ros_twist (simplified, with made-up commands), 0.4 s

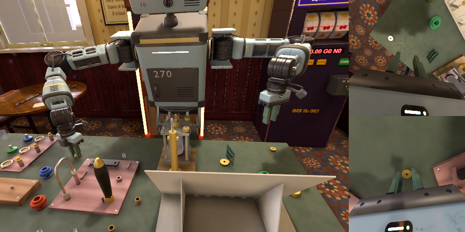R 399 -448 778, -1 0 -100, 26 97 0, 25. L 344 420 961, 0 0 -100, 54 -84 0, 34. Base. Camera 1042 137 1346, -87 -13 -47, -12 99 -5

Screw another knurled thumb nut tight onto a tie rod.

right_twist: {linear: {x: 0.001, y: 0.006, z: 0.023}, angular: {x: 0.00, y: 0.00, z: 0.00}}
right_gripper: {position: 0.000}
left_twist: {linear: {x: 0.000, y: 0.000, z: 0.000}, angular: {x: 0.00, y: 0.00, z: 0.00}}
left_gripper: {position: 0.034}
cmd_vel: {linear: {x: 0.000, y: 0.000}, angular: {z: 0.000}}
